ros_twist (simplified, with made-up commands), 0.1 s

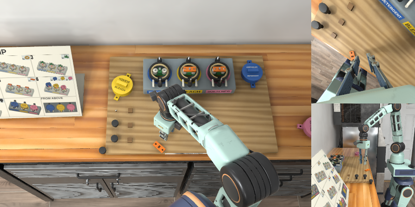R 360 128 85, 0 0 -100, 79 -61 0, 29. Base. Camera -56 187 1239, 42 -1 -91, -1 -100 1

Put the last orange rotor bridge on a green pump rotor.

twist: {linear: {x: -0.098, y: 0.076, z: -0.017}, angular: {x: -0.05, y: 0.05, z: -0.19}}
gripper: {position: 0.029}
cmd_vel: {linear: {x: 0.000, y: 0.000}, angular: {z: 0.00}}
